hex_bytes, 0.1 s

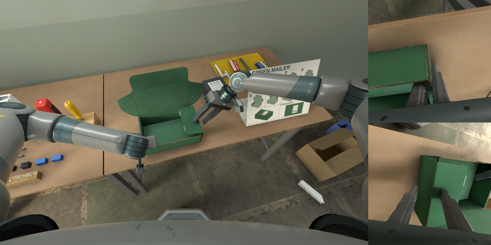R 75 651 448, -52 85 -10, -82 -53 -22, 50. L -189 716 361, -13 87 48, -97 -1 -26, 9. Base. Head 0 56. Camera 738, 0 83 56, 100 0 0

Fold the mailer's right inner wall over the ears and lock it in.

80D8018588E07917D89CD800800800800800800FF1800800800800800
